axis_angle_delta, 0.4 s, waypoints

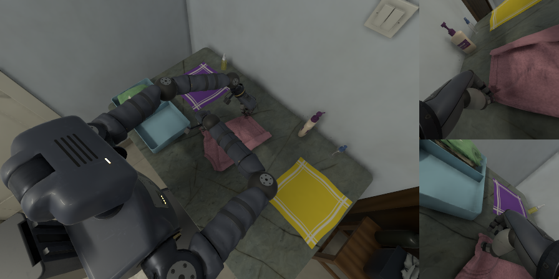R 465 206 36, 2 3 -100, 32 95 3, 16, tips 15 25 125, 15 68 126, 6 44 74, -10 40 66, -21 39 59. L 698 114 19, -1 1 -100, -42 91 1, 0, tips 15 -40 125, 16 -53 126, 6 -45 63, -10 -43 56, -22 -42 51. Base. Camera 189 -203 876, 27 34 -90, 76 -65 -2

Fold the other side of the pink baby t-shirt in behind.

right position: 0.5 0.6 -1.6; rotation: -0.54 0.17 0.82 2.5; gripper: 1.5; thumb: 0.0 0.0 0.0; index: 0.0 -0.1 0.0; middle: 0.0 0.0 0.0; ring: 0.0 0.0 0.0; little: 0.0 0.0 -0.1
left position: 0.0 0.0 -0.1; rotation: -0.44 -0.89 -0.06 0.8; thumb: 0.7 -4.4 -2.7; index: 1.0 4.3 -2.8; middle: 0.0 0.0 0.0; ring: 0.0 0.1 0.0; little: 0.0 0.0 0.0
base: 0.0 0.0 0.0
